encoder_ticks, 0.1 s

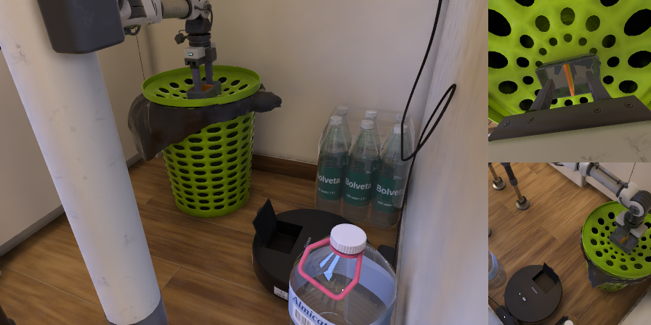R joints -37 76 78 36 -72 -85 -88, 898 229 419, 1 0 -100, 100 0 1, 60. Torso joints 288. Camera -31 -347 745, 79 38 -49, 42 -91 -4
1626,2907,2940,2455,1224,1086,1046,60,288

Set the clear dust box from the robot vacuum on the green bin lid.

1625,2908,2939,2459,1225,1083,1044,60,288
